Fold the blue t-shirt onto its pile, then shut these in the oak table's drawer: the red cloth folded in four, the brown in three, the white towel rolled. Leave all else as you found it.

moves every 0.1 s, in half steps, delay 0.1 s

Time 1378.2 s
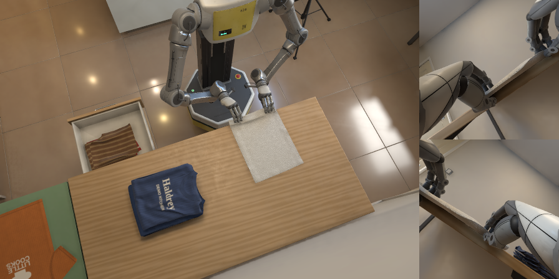C570 R544912426537548421524412458003t518544632i525563635m507562636r488557632e452868442 L586914441521548415493588547022t516467634i525429636m507429636r488429631e634882551

Rt501515494
Rt501515494 Li500503500m500503500r500501500
Rt501515494 L500498500502500500500t501496501i500506500m500506500r500505500
Rt501515494 L502496498
Rt501515494 L502494498504500502500m500505499r500505500
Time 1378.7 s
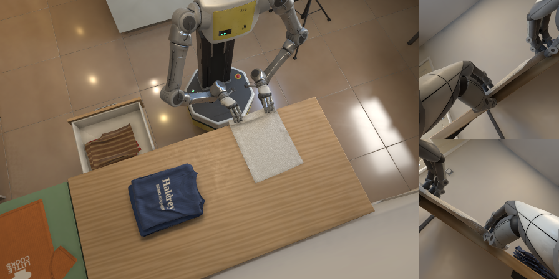C570 R545912426537548421524412458003t518544632i525563635m507562636r488557632e452868442 L586913441521548415493587548020t516467634i525430636m506431636r488431632e634882551

Rt501515494 L500494498506500503500t501493498i499507498m500505498r500506500
Rt501515494 L500496498t501485495i499511497m500507497r500508500
Rt501515494 L500496500504500500500t502479492i498515495m500509497
Rt501515494 L500496502506500501500t501483493
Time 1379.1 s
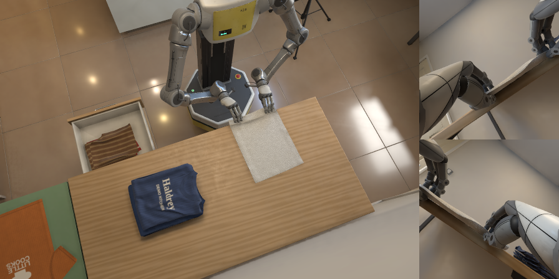C570 R545912426537548421524412458003t518544632i525563635m507562636r488557632e452868442 L586912440520551416492586550008t517459633i525435635m507435635r488437632e634882551

Rt501515494 L500498502506500503500t501485494
Rt501515494 L500498502506500503500t501485495
Rt501515494 L500498502506500503500t501485495r500503499
Rt501515494 L502498502t501485494m499507497
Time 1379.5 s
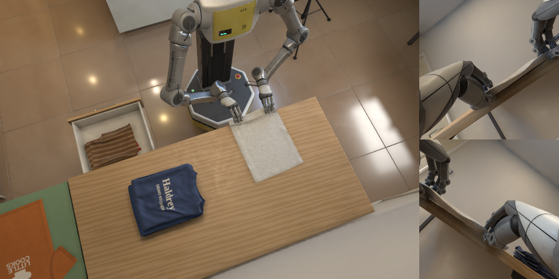C570 R545912426537548421524412458003t518544632i525563635m507562636r488557632e452868442 L586912440519555418490584554006t517458633i525436635m507436635r488439632e635881552

R500500500502500500500t501515494 L502498502502500500500t501484494i498513496r500504499
R500496500512500503500t501515494 L502494500510500503500t501484494m499508497
R500490498523500507500t501515494 L502490498519498506500t501484494e505496505
R500486496529500510500t501515494 L502488498523498507500t501484493
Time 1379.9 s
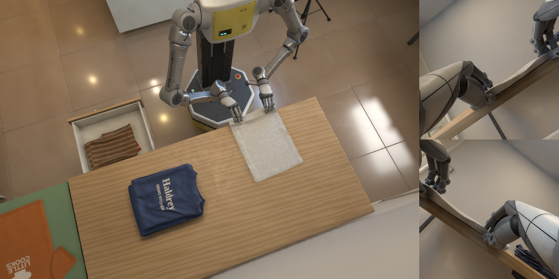C570 R545911425536553424526415453003t518543633i524563635m507562636r488557632e452867442 L586911440518560422489580558005t517458633i525437636m506437635r488440632e635881553

R500486498529500510500t501515494r500497499 L500488498523500507500t501483493i498513495
R500486498527500509500t501515494e486476482 L502486498523500509500t501483493
R502486498527500509500t501515494e490474479 L502486500523500509500t501483494
R502486496529500510500t501515494r500498499e490476481 L500486498523500509500t501483494
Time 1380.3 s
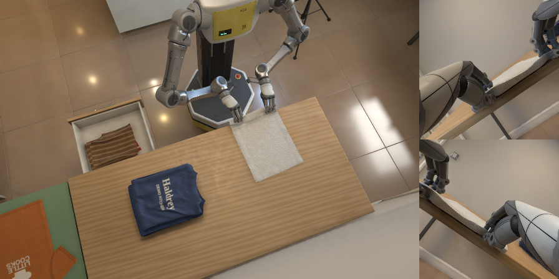C570 R545909425531571437532430436002t517543633i524563635m507561636r488555631e447862438 L586909439514574434484568572005t517458633i525437635m506438635r488442632e636880554

R502486496529500510500t501515494e490476483 L500486496523500507500t501483494r500502500
R501484494527500509500t501515494e492474483 L500486496525500507500t501482493m500507498
R501486494527500509500t501515494e494472481 L502488496527498509500t501482493
R503488494527500509500t501515494i499489497 L502490496527498509500t502482493
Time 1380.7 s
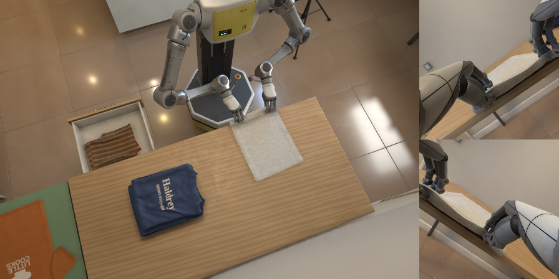C570 R545907424526585454536448423002t517543633i524562635m507560635r488553630e445857434 L587907439509585449481552583004t517459633i525438635m506438635r488443632e637880551

R503488494527500509500t501515494 L501488494527500509500t502482493i498513496
R503486494527500509500t501516494m500492497 L501488494527500509500t502482493
R501486492527500509500t501517494i498489496m500492497 L503488494527500509500t502481493r500501500
R501488492527500511500t501517493m499492497e505462472 L503490494527500509500t502480492m500507497
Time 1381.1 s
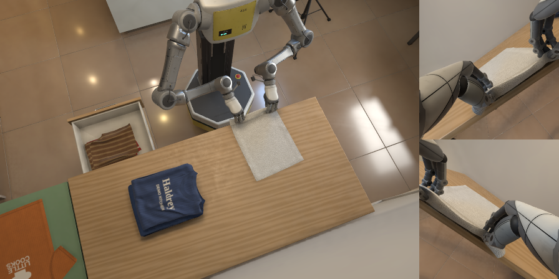C570 R545905423519595474539468414002t517542633i525561635m507559635r488553630e444851430 L587906438502595468477532592004t517459634i525439635m506439635r488443632e639878543

R503488492527500511500t502518493m499492497e508460471 L503490494527500509500t502480492i498512495r500502500
R503488492527500509500t502518493i498489496e507462475 L503490494529500510500t502480492
R503488492527500509500t502518493m500492497e505462476 L503490494529500508500t502480492
R501490492527500509500t502518493e507462479 L501490492527500507500t502480492
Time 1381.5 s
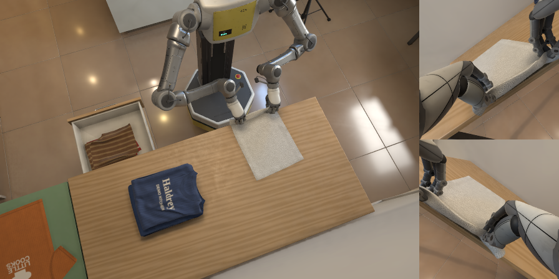C570 R546904422512599494541490409001t517542633i524561635m506558636r488553630e445843425 L587905437494599488476510597003t517460634i525440635m507440635r488445632e642876534

R503494492527500509500t502519493e509462479 L503494492527500509500t502479492
R503496490525500509500t502519493i499489496 L503496492527500509500t502479492
R503496488525500509500t502519493m499492497 L503496490525500509500t502479492
R503494488527500509500t502520492 L503496490525500509500t502479492
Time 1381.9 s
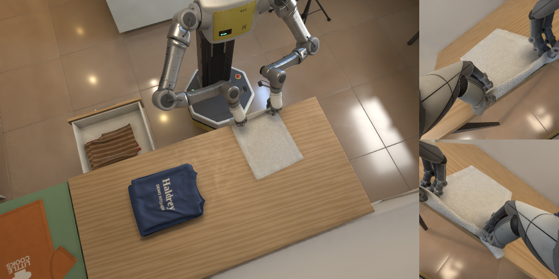C570 R546903421505599514541511409001t517541634i525560635m507558636r488553630e447835420 L587904436488599509476488596004t517460634i525440635m507440635r488445632e644872524

R501494490527500509500t502520492i498489496 L505496493527500509500t502479492
R503496490525500509500t502520492 L505496493527500507500t502479492
R503496492525500511500t502520492m500492496 L503496492527500507500t502479492
R503496490527500511500t502521492 L503496492527500509500t502479492
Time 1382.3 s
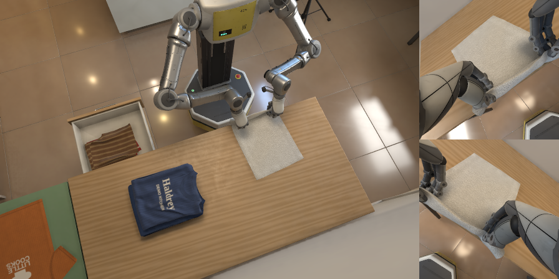C570 R547903419498594534539532414001t517541634i525560635m506557636r488553630e450829417 L588903435481594528477468592003t517460634i525440635m507440635r488445632e644869515

R503496490525500509500t502521492 L503498492525500509500t502479492
R501496494516500504500t502521492e515480490 L502498496515500506500t502479492e501486474
Rt502521492i498489496 Lt502479492
Rt502521492 Lt502479492
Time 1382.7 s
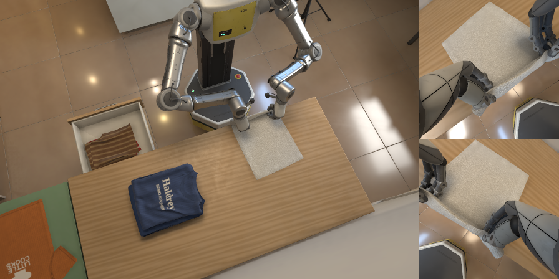C570 R547902418493588548537547420001t517541634i524559635m507557636r488553630e454823414 L588903434476587542480453586003t517460634i525440635m507441635r488445632e643866508

Rt502521492 Lt502479492
Rt502521492 Lt502479492
Rt502521492 Lt502479492
Rt502521492 Lt502479492
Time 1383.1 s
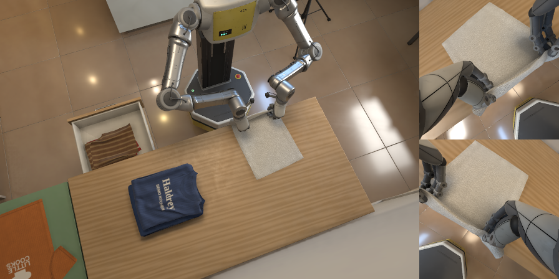C570 R547902418493588548537547420001t517541634i524559635m507557636r488553630e454823414 L588903434476588542480453586003t517460634i525440635m507441634r488445632e644866508

R498500502t502521492 Lt502479492
Rt502521492 L500498502t502479492
Rt502521492 Lt502479492
Rt502521492 Lt502479492
Rt502521492 Lt502479492
R500500498504500502500t502521492 L500500498506500501500t502479492
R503502492513500506500t502521492 L503502494514500504500t502479492
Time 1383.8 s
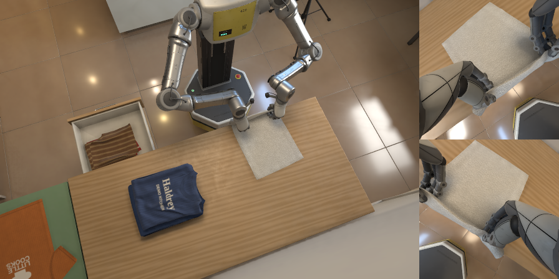C570 R547902418493588548537546420001t517541634i524559635m507557636r488553630e453823414 L588903434476588542480453586003t517460634i525440635m507441634r488445632e643866508

R504504486521500509500t502522492 L503504490519500508500t502479492
R506506487523500509500t502522492 L503506488523500509500t502479492
R506504487523500509500t502522491m499492496 L505504491523500507500t502479492
R504504486521500509500t502522491i499488495m499491496 L505504491523500507500t502479492e492482463
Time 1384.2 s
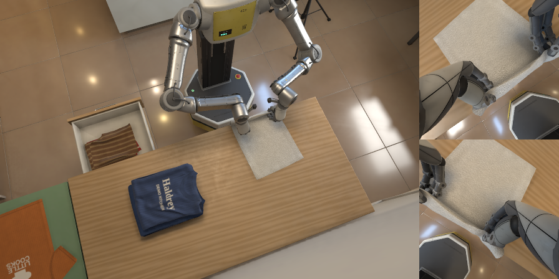C570 R548903416489580559535559427001t517541634i524559635m507557636r488553630e458822413 L589904432472580554482441579003t517460634i525440635m507441634r488445632e642864502

R504504486521500507500t502522491 L503506488523500509500t502479492e501470460
R506508485523500507500t502522491 L504508486523500509500t502479492e499468458
R506512485523500509500t502522491i497489496 L506508485521500507500t502479492e489476458
R506514485521500509500t502522491 L506508485521500507500t502479492e483478458
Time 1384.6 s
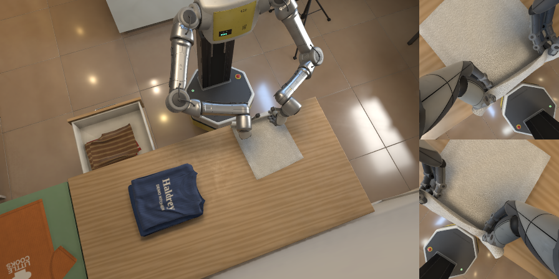C570 R549904413484567573531573439001t517541634i526559635m507557636r488553630e465822412 L590905430468567567486427567003t517460634i525440635m507441634r488445632e641859494

R504510484517500506500t502522491 L506506485517498506500t502479492e489474460
R503504490t502522491 L505502489t502479492e499474472
R503502494t502522491 L503498492502500500500t502479492e500482482
R501500494t502522491 L503496494t502479492
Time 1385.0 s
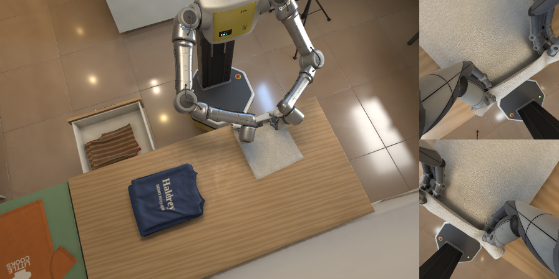C570 R550907410482556581527582449001t517541634i524559635m507556636r488553630e473825412 L591907427465556575489418557003t517460634i525441635m507442634r488445632e640854487

R499500494494500499500t502521492i499490496m499493497r500501500 L503498494494500497500t502480493i498510497m500504499
R500498498484500496500t501512496i499495498m499498498r500505501 L502496496483500494500t501488496i499505499m500501500r500496500
R500496502477500493500t500501499i500502500m500504499r500509501 L500496502475500491500t500498499i499499500m500497501r500492500
R498494504473500491500t499497500i500505500m500507499r500510501 L499494506473500491500t500502500i500496500m500495501r500492499
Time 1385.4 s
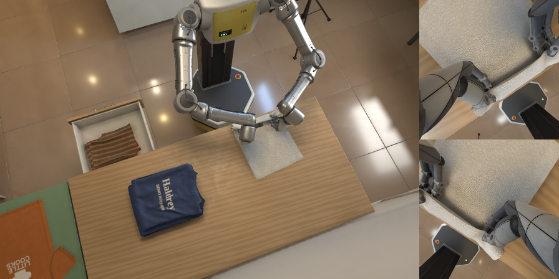C570 R551907408482561577528578445001t517541634i525559635m506557636r488554630e472824412 L591907425466561572488422561004t517461634i525440635m507441635r488444632e641853487

R497494506473500489500t499496500m500506500 L500494504473500493500r500494500
R498496504473500489500i500503500m500505500 L500496502475500493500t500502500i500498500m500497500
R498496502473500491500t500497500i500502500r500502500 L498498502475500491500t499503500i499497500m500497500r500497500
R500496504473500491500t500497500i500503500m500502500r500503500e475498503 L500496502473500491500t499505500i499496500m500497500r500497500
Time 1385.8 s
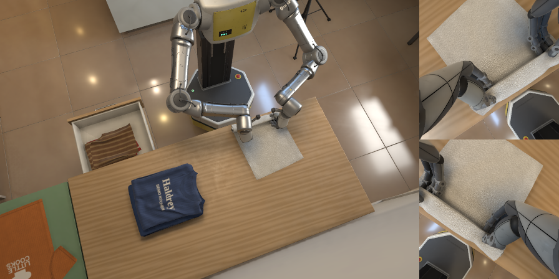C570 R550907408487577563533563430011t516537634i525564635m506564635r488564631e464823412 L592906425471577557483437576010t516463634i525436635m507436636r488436632e645855494

R500498504473500491500i500502500 L498496504471500490500i500497500
R499496506471500489500t500499500 L498496504469500490500t500501500i500499500
R497498506471500489500 L500498504469500490500
R498498504471500489500 L498498504471500490500i500501500
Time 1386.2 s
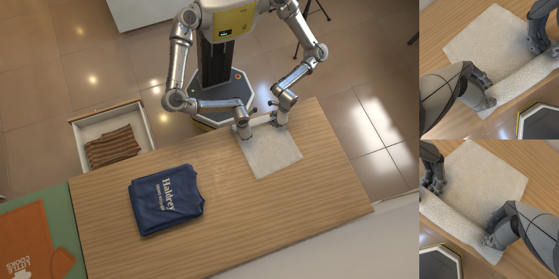C570 R551907408493589545537544418015t516535634i525566635m506566635r488567631e458823413 L592906424477589539479457588018t516467634i525432636m507433636r488433631e648858501

R498498504473500491500t500497500i500503500m500503500r500503500 L498498502473500491500t500503500i500497500m500497500r500496500
R500498504477500491500t499494500i500507500m500507500r500506500 L500498502477500491500t499506500i500494500m500493500r500493500
R500500502481500494500t499494500r500506500 L500498502481500494500t499506500i500493500r500493500
R498500502481500494500 L500498500481500494500i500496500
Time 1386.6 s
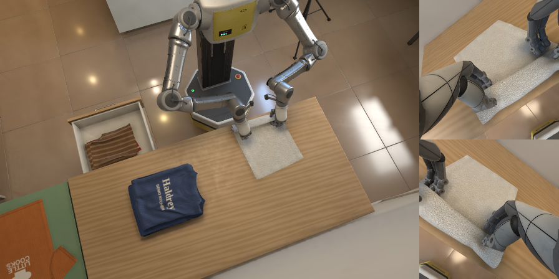C570 R551906407501597526540523411021t516532634i525569635m506569635r488570631e453829416 L592906423484597520477477594022t515469634i525430635m507430636r488430632e648861508

R500498502481500494500e491518509 L500500502481498494500
R500498502481500494500 L498500502481500494500t500501500
R500500502485500494500 L500498502485500494500
hold
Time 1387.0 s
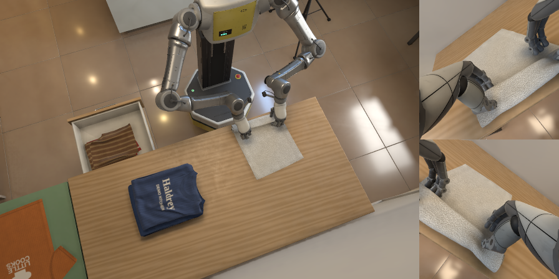C570 R551906407505599511541508409029t515528634i525573635m506573635r488574631e451833418 L592906422489599505476492597030t515472634i525426635m507426636r488425632e648864513

R498500502498500500500
hold
hold
Rt500499500
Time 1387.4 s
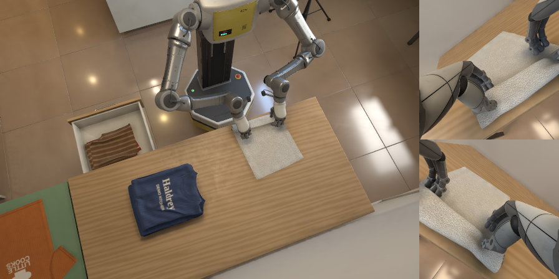C570 R551906406506599508541505409029t515528634i525573635m506573635r488574631e451834419 L593906422490599502475495597030t515473634i525426635m507426636r488425632e648865514

L498498500t500503500i500497500m500497500r500497500e503494492
L500500498502500500500t499506500i500494500m500494500r500494500
L500500496t499507500i500493500m500493500r500493500
L501500494502500502500
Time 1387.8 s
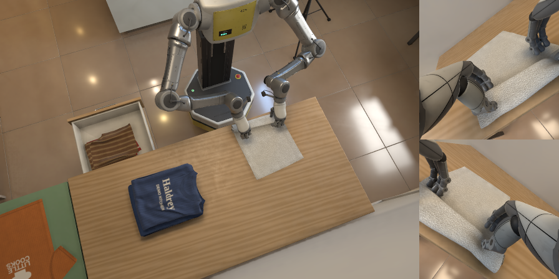C570 R551906407506599508541505409029t515528634i525573635m506573635r488574631e451834419 L593906422490599503475495597038t514476634i525422636m507422636r488421632e648864513

L500500496504500502500
L500500496
L500500496506500501500t500501500i500499500m500499500r500499500
L502502496514500504500t500501500
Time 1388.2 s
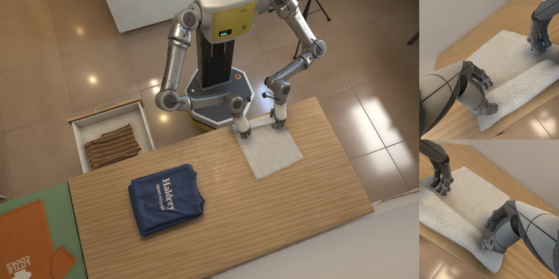C570 R551906407506599508541505409029t515528634i525573635m506573635r488574631e451834419 L593907420489599506476492597045t514480634i525419636m507419636r488418632e648864512

L502504496517500506500i500499500
L500506496519500508500
L500504500515500506500t500502500i500498500m500498500r500498500
L500500504t500503500i500498500m500497500r500497500
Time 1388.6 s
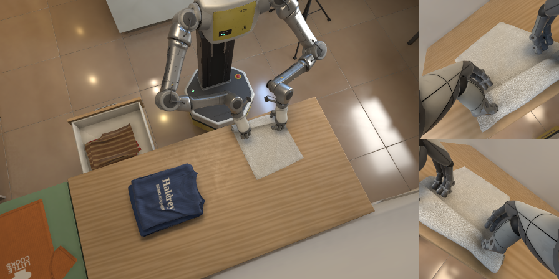C570 R551906406506599508541505409029t515528634i525573635m506573635r488574631e451834419 L593908420484597518476478595046t513481634i525418636m507418635r488417632e648861507

L499500508498500500500i500498500
L499502508496500498500t499503500i500497500m499495500r501497500
L497502508t500502500
Rt500501500 L497500508498500500500t499504500i500496500m499493500r500496500
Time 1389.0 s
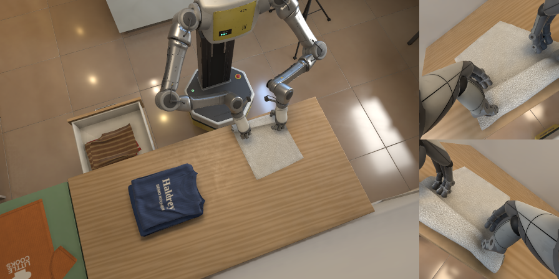C570 R551906407506599508541505409029t515528634i525573635m506573635r488574631e451834419 L593908421485597518476478595053t513484634i525415636m507415635r489414632e648861507

L497500508496500500500t500502500i500498500m499495500r500498500
L499500508t499504500i500496500m500492500r500496500
L499502508498500500500t500502500i500498500m500495501r500498500
L499502508498500498500t499505500i500495500m500492501r500495500
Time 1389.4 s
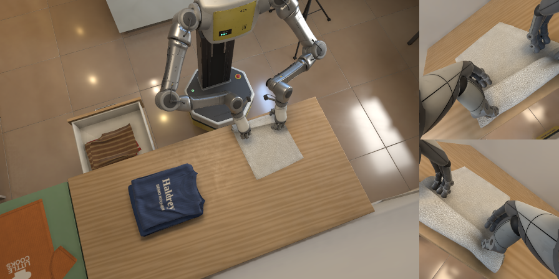C570 R551906407506599508541505409029t515528634i525573635m506573635r488574631e451834419 L592908422485598516476480595061t512487634i525411636m506409635r489410632e648862509

L497500508498500498500t500502500i500498500m500495501r500498500
L497502508498500500500t499505500i500495500m500492501r500495500
Rt500499500 L497502506m500492501
hold
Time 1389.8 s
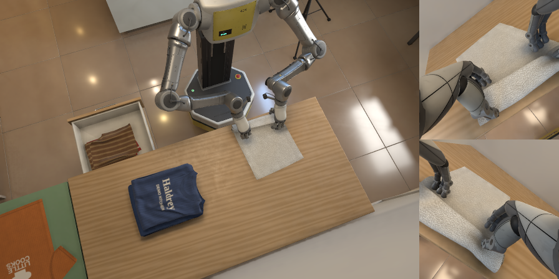C570 R551906407506599508541505409029t515528634i525573635m506573635r488574631e451834419 L592908423486598514476483595069t512492634i525406636m506405635r489406632e648863510

L500502504500500500500m501494500
L500502502
hold
hold
L498494502m500497501
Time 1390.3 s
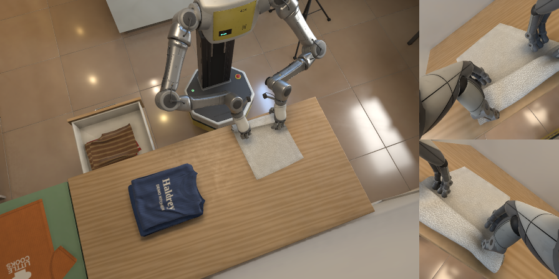C570 R551906407506599508541505409029t515528634i525573635m506573635r488574631e451834419 L592908423486598514476483596074t511494634i525405636m507403635r489404632e648863511

L498486502
L500482502m500499501
L500480502i500501500r500501500
L500486500502500500500t501497500i500505500m500505500r500505500
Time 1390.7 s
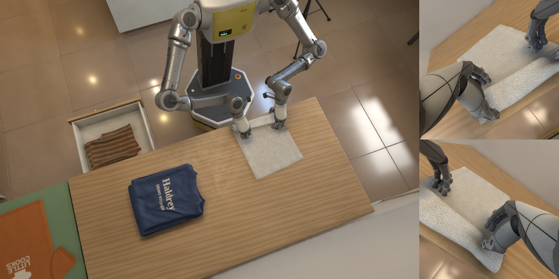C570 R551907406506599508541505409029t515528634i525573635m506573635r488574631e451834419 L592906423486598514476483595075t511494634i525405636m507400636r489404632e648862510

L500494496t501493500i500508500m500509499r500508500
Rt500501500 L500498496502500502500t502490500i500510500m500511499r500510500
L500498496502500502500t501492500i500505500m500511500r500505500
L502498496502500500500t500498500i500504500m500505500r500504500
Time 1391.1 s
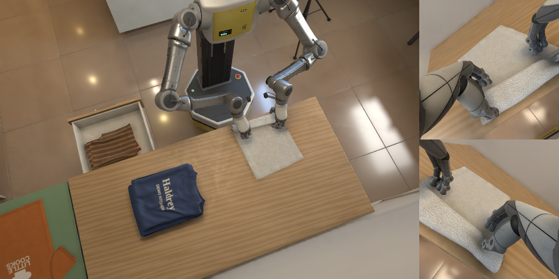C570 R551906406506599508541505409029t515528634i525573635m506573635r488574631e451834419 L592904422485598516476481595061t512488634i525412636m507408635r489412632e649861509

L500500496502500500500t500498500m500504500
L500500496502500500500t500496499i500504499m500501499
L500498496502500500500t500500499i500501500m500501500
L502498496502500500500t500499500m500501500
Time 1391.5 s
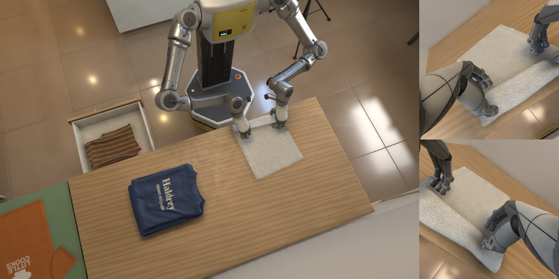C570 R551906407506599508541505409029t515528634i525573635m506573635r488574631e451834419 L593905421485597518476479595049t513482634i525417635m507415635r489415632e648861507

L502498496502500500500t500499500i500501500r500502500
L500498496502500500500t501495500i500505500m500505500r500506500
L500500496502500500500t501492500i500509500m500508500r500509500
Rt500499500 L502500496502500502500t502490500i500506500m500510500r500506500
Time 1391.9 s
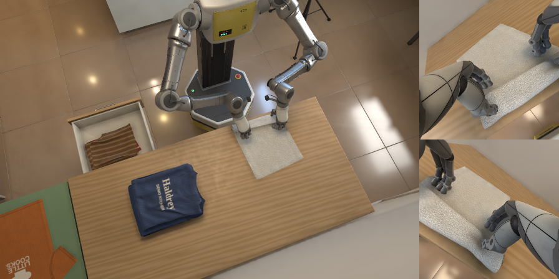C570 R551906407506599508541505409029t515528634i525573635m506573635r488574631e451834419 L593904420484597519476478595047t513481634i525419635m507416635r489418632e648860506

L502498496504500502500t501496500i500505500m500505500r500506500
L502498496t500498500i500504500m500505500r500504500
L500498496502500500500t500498500i500503500e501492488
L500500496502500500500
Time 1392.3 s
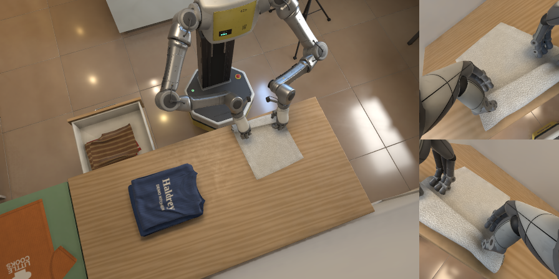C570 R551906407506599508541505409029t515528634i525573635m506573635r488574631e451834419 L594905419483596521477475594032t515474634i525426635m507425635r489426632e648859505

L502500496502500500500i500502500
L502498496502500500500t500492498i500505499m500502499
L500498496502500500500t500499500i500501500m500501500
L500504500t500498500i500501500
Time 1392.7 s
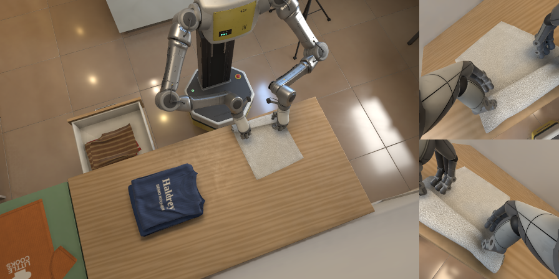C570 R551906406506599508541505409029t515528634i525573635m506573635r488574631e451834419 L594905418483596523477473593025t515470634i525430635m507428635r489427632e648858503

Rt500501500 L500510502498500500500t499503501i500497500
L500510502496500500500i500498500
L500510502496500500500
L498512504496500498500
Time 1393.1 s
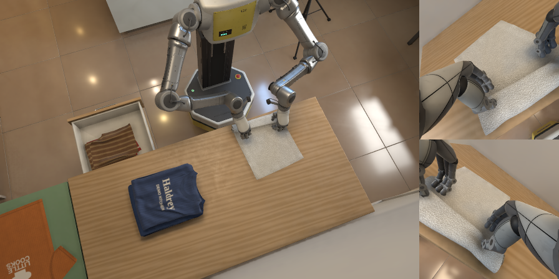C570 R551906406506599508541505409029t515528634i525573635m506573635r488574631e451834419 L594907417483596522477474594025t515470634i525429635m507429635r489427632e648859504

L498510504496500498500t500502500i500498500m500498500r500498500
L500504504494500499500
L497502506494500499500t500503500m500497500
L497500508494500497500t499505501i500496501m500495501r500497500
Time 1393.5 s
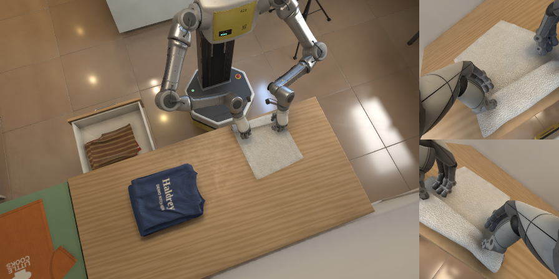C570 R551906407506599508541505409029t515528634i525573635m506573635r488574631e451834419 L594909418484597519477477595027t515471634i525427635m507428635r489426632e648861505

L497500508m500495501r500498500
L497502508496500500500t499507501i500496501m500493501r500497500
Rt500499500 L497502508496500500500t499505500i500498500m500495501r500499500
L497500508496500500500t499508500i500495500m500492501r500496500
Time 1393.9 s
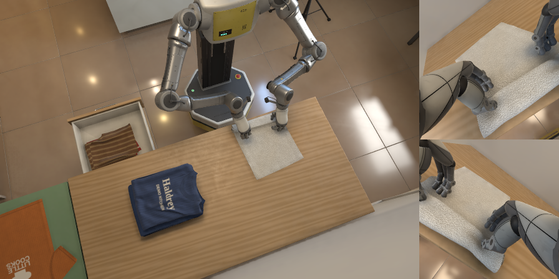C570 R551906407506599508541505409029t515528634i525573635m506573635r488574631e451834419 L594909418485598516476481595033t514474634i525425636m507425635r489424632e648862507

L499502508t499504500i500498500m500495501r500499500
L499502508498500498500t499506499i500495499m500492500r500497500
L497502506498500498500
L497502506498500500500t499507499i500493499m499491500r500495500
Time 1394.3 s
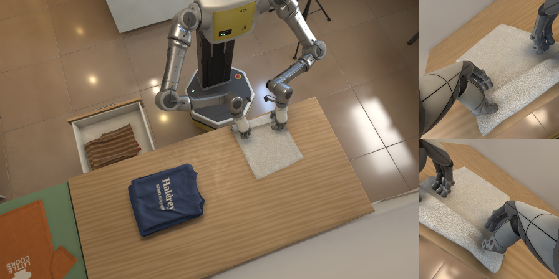C570 R551906407506599508541505409029t515528634i525573635m506573635r488574631e451834419 L593909420486598514476483596043t514479634i525421636m507420635r489421632e648862509

L497500508498500500500t499505500i500494500m499492501
L499500508498500500500t499506500i500492500m500490501r500495500
L499502506498500500500t500501501m500492501
Rt500501500 L500502504t500498500
